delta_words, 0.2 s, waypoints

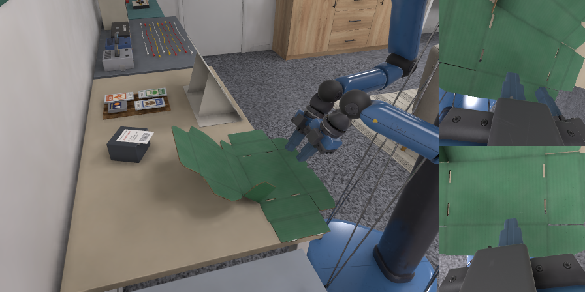R 235 627 859, -52 83 -22, -39 0 92, 0. L 244 577 739, -44 88 16, -36 -34 87, 0. Base. Camera 1492, -1 58 81, 100 1 0

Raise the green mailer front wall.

R right 1 away 1 tipleft 1 open 1 L away 1 tipaway 1 open 1 B451433555
